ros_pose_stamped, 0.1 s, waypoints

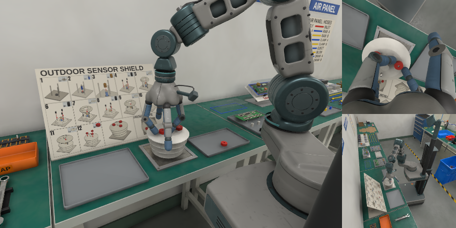R 403 206 110, 0 0 -100, 17 99 0, 26, tips 0 -22 156, 100 0 155, 0 23 157, -102 0 153. Base. Camera -136 396 411, 85 -34 -40, -35 -94 5
pose: {position: {x: 0.4031, y: 0.2057, z: 0.1098}, orientation: {x: 0.084, y: 0.996, z: 0.002, w: 0.000}}
gripper: {position: 0.0261}
thumb: {thumb_x: 0.0000, thumb_y: -0.0224, thumb_z: 0.1561}
index: {index_x: 0.0998, index_y: 0.0000, index_z: 0.1548}
middle: {middle_x: 0.0000, middle_y: 0.0227, middle_z: 0.1571}
ring: {ring_x: -0.1018, ring_y: 0.0000, ring_z: 0.1534}
base: {forward: 0.0000, left: 0.0000, turn_left: 0.000}

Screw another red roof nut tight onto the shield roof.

pose: {position: {x: 0.4037, y: 0.2061, z: 0.1088}, orientation: {x: 0.085, y: 0.996, z: 0.002, w: 0.000}}
gripper: {position: 0.0350}
thumb: {thumb_x: 0.0000, thumb_y: -0.0276, thumb_z: 0.1572}
index: {index_x: 0.1162, index_y: 0.0000, index_z: 0.1445}
middle: {middle_x: 0.0000, middle_y: 0.0263, middle_z: 0.1572}
ring: {ring_x: -0.1199, ring_y: 0.0000, ring_z: 0.1421}
base: {forward: 0.0000, left: 0.0000, turn_left: -0.001}
